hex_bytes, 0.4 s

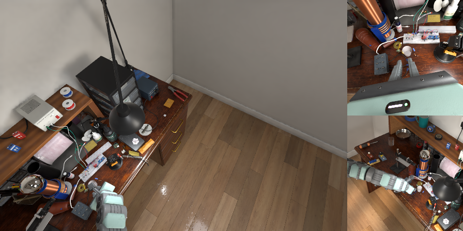R -384 902 94, -57 78 25, 41 1 91, 21. Base. Camera 979, 0 86 51, 100 0 0

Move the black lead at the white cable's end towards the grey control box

81880890D7D945C857CFD8057FE800
